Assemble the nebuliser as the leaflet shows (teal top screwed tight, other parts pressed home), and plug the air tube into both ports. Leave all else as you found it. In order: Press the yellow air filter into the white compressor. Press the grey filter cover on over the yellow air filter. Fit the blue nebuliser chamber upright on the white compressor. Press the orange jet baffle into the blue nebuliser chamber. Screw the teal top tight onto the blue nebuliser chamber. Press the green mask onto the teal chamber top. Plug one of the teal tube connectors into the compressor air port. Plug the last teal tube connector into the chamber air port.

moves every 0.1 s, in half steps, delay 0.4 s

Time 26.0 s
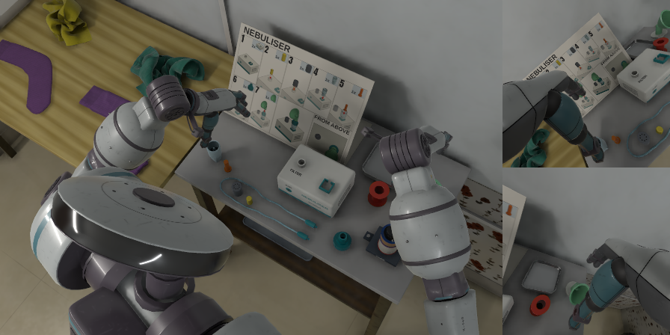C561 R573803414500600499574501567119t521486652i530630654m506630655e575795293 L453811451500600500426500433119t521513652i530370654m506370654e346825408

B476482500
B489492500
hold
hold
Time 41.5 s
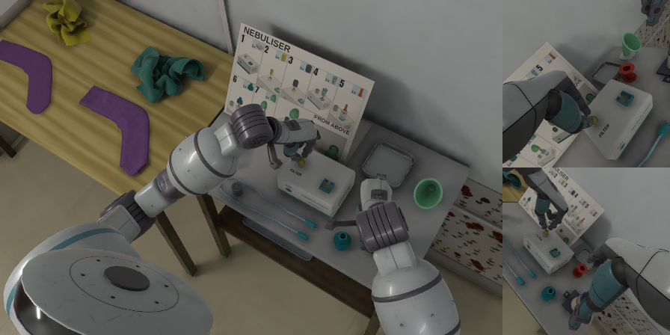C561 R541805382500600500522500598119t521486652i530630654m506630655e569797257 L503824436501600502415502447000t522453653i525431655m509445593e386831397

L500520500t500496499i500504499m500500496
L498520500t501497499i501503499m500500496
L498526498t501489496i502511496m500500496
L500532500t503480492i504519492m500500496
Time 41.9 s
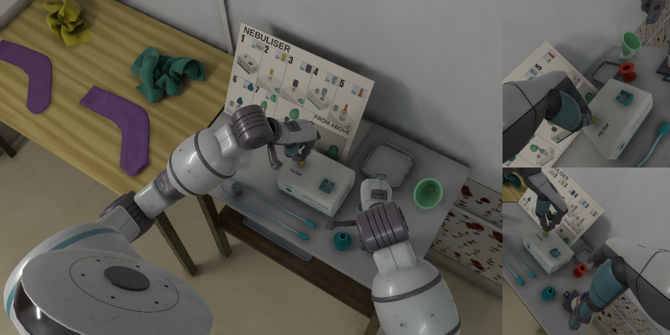C561 R541805382500600500522500598119t521486652i530630654m506630655e569797257 L503825436501600502415502447000t521450653i525435655m509445592e386831396

L500538500t503476491i504524490m500500496
L498540498m500500496
L500538498t502479492
L500532500t503487495i501516493m500500501
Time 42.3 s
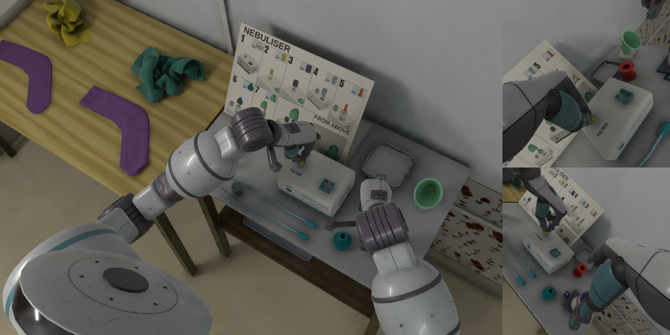C561 R541804382500600500522500598119t521486652i530630654m506630655e569797257 L503827436502600502415503447000t521450653i525435655m509445586e385832395

L500522502t502501499i498499499m500500507
L500506502t502511501i498490500m500500508
L500490500t502512502i498488500m500499508
L500480502i498487500m500500506
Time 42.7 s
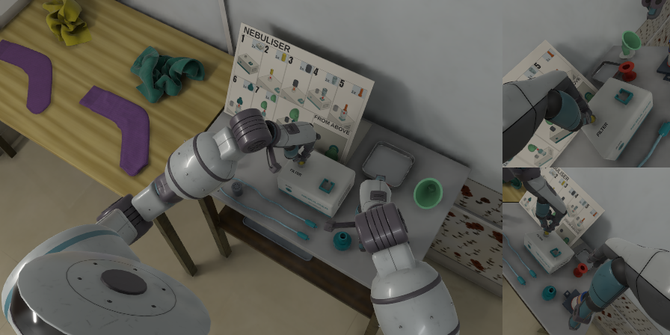C561 R541804381500600500522500598119t521486652i530630654m506630655e569797257 L503827436503600503415504447000t520447652i527436655m509445581e385832395

L500476500i498493500
Li499499500
L500494500i500502501
hold
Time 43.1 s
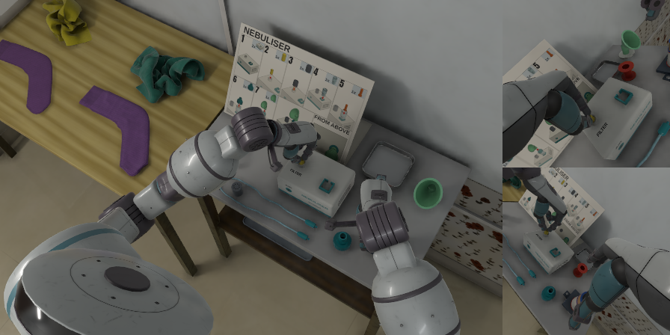C561 R541805382500600500522500598119t521486652i530630654m506630655e569797257 L503826436502600502415502447000t521455653i525428655m509445590e385832396

hold
L496490500t500501500
L488480497500502500500t500504499i500496499
L459484491500504500500t499508499i499493499
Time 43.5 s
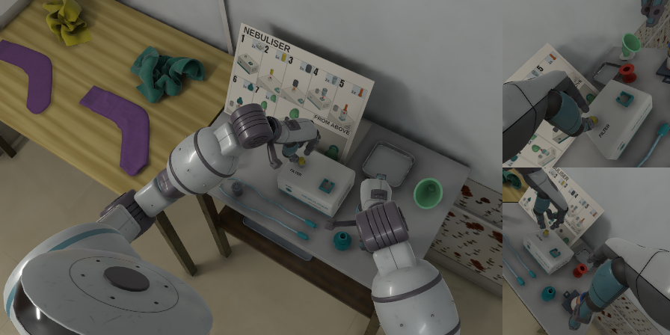C561 R541804382500600500522500598119t521486652i530630654m506630655e569797257 L503823436501600502415502447005t522459654i523423655m509446593e387831397

L431496487500506500500t500510500i499490500
L423502486500508500500t500511500i499489500
L431502487t500509500i499491500e435500483
L439504487498506502500t500506500e443500484
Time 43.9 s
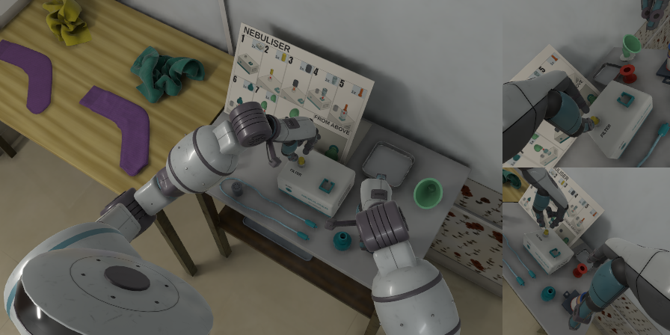C561 R541804382500600500522500598119t521486652i530630654m506630655e569797257 L502821436501600502415502447006t522461653i524423655m509446593e386830398

L441506487498506502500
L423512486498508502500
L403524483498510502500
L399546482498510502500
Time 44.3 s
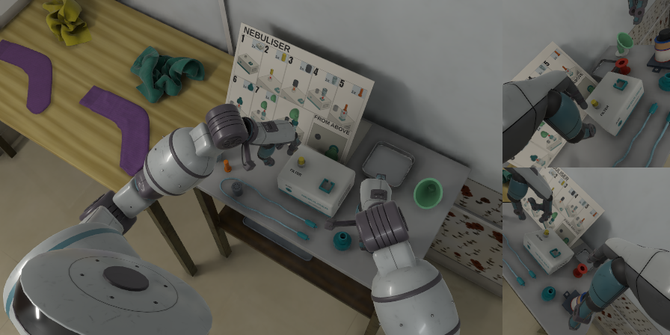C561 R541804382500600500522500598119t521486652i530630654m506630655e569797257 L488820433502600502413503451024t521473653i522411655m509446593e372830395

L411566483498510502500
L435574487500508502500e425500430
L456566493500506502500e450502442
L478554496
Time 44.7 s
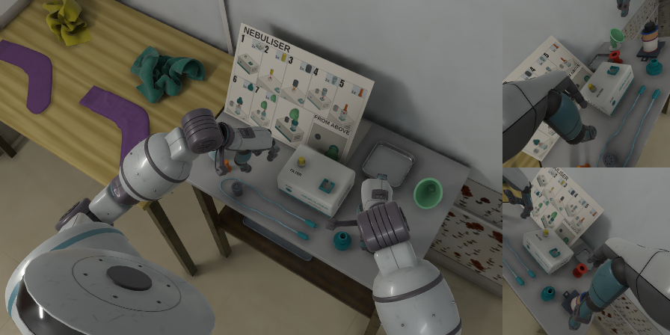C561 R541805382500600500522500598119t521486652i530630654m506630655e569797257 L472823430501600501410501456028t521476653i522408655m509446593e355828389

L490540497
L498524498
hold
hold
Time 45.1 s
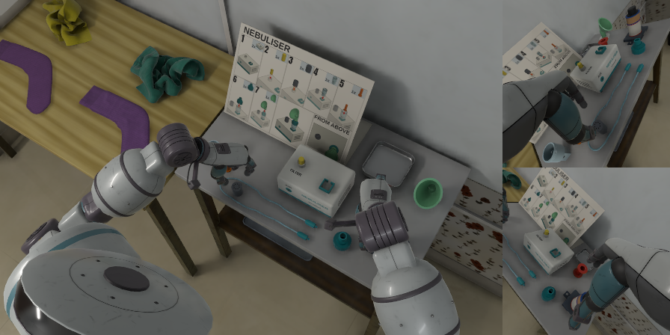C561 R541805382500600500522500598119t521486652i530630654m506630655e569797257 L458837427501600500408501462028t521476653i522408655m509446593e338828375

hold
L500510502
L500520502
L500530500
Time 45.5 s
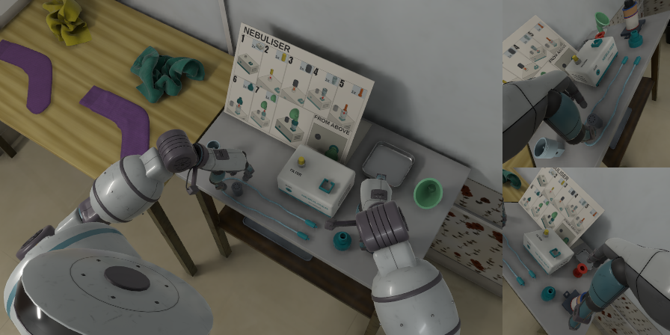C561 R541805382500600500522500598119t521486652i530630654m506630655e569797257 L457842427500600500407500462028t521476653i522408655m509446593e336828372

L500534500
L500532500
L500524500
L500512498
hold
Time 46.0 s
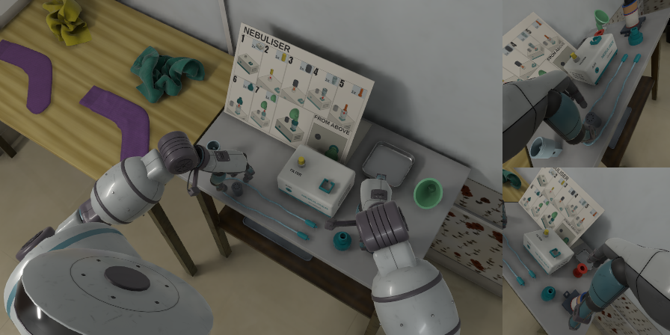C561 R541805382500600500522500598119t521486652i530630654m506630655e569797257 L457846427500600500407500462028t521476653i522408655m509446593e336829370

L500500500
hold
Lt500497500i500502500
Lt500495500i500505500
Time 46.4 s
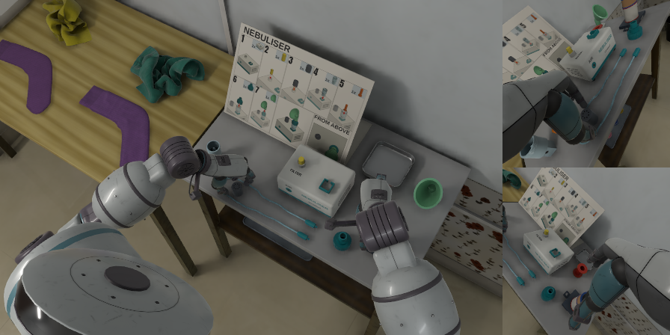C561 R541805382500600500522500598119t521486652i530630654m506630655e569797257 L457851427500600500408500462028t521476653i522408655m509446593e335830368

Lt501491499i501508499m500500498
L502500500t500499500i500501500m499500500
Lt500499500i500501500
Lt500490498i501511498m500500498
Lt500501500i500500501m501500500
Lt500499501i500501501m500500501
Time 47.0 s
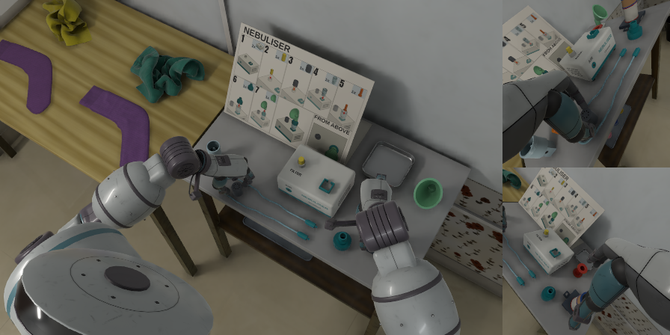C561 R541805382500600500522500598119t521486652i530630654m506630655e569797257 L457851427500600500408500462019t522469653i523414654m509446592e335829368

Lt500495499i500505499m500500501
Lt502478494i504522493m500500497
Lt503465488i506533487m500501496
Lt504466488i506533487m500500496
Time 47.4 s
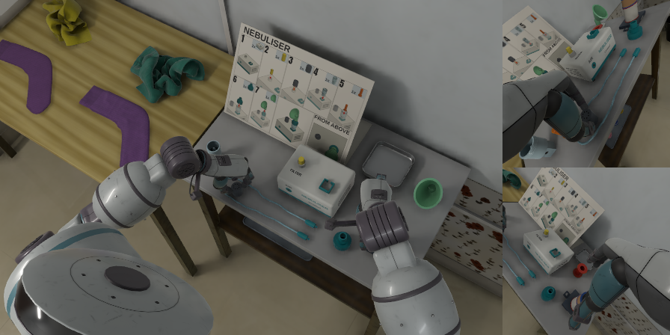C561 R541805382500600500522500598119t521486652i530630654m506630655e569797257 L457851427500600500407500462016t522468653i523416655m509446592e336830368

L500498500m500500496
L500486500m500500496
L504468500m500500496
L518442503m500500496e523498536
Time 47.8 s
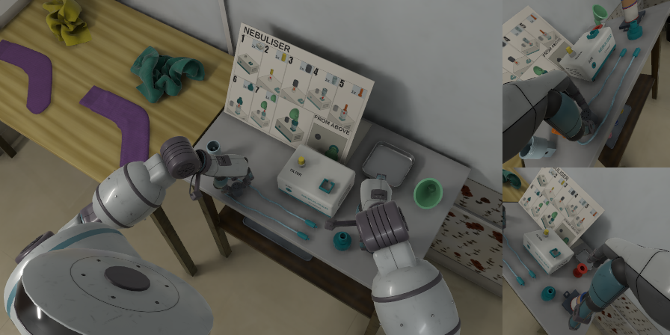C561 R541805382500600500522500598119t521486652i530630654m506630655e569797257 L457851427500600500408500462010t521463652i524420654m509446589e336830368

L536422507e544498558
L563422513m500500496e570498578
L583434516498502502500e590500581
L581454516e589502567
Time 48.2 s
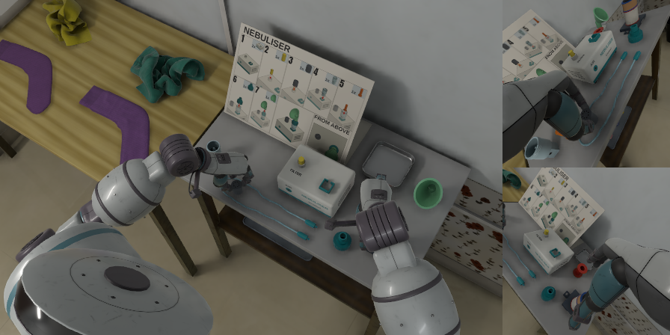C561 R541805382500600500522500598119t521486652i530630654m506630655e569797257 L457846427500600500408500462010t521463652i524420654m509446584e336829370

L567468513498500500500m500498498
L555478510
L553476512
L555478510
